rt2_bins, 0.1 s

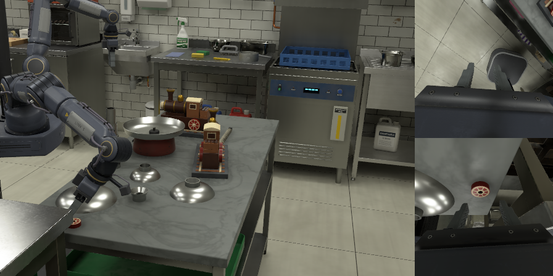R 256 -702 832, -55 14 -82, -24 -97 0, 62. L 381 419 1053, 0 0 -100, 17 -99 0, 38. Base. Camera 373 -1928 1441, 20 93 -31, 98 -20 3

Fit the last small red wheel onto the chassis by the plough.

0 128 128 127 128 128 128 111 128 128 128 128 128 128 166 128 128 128
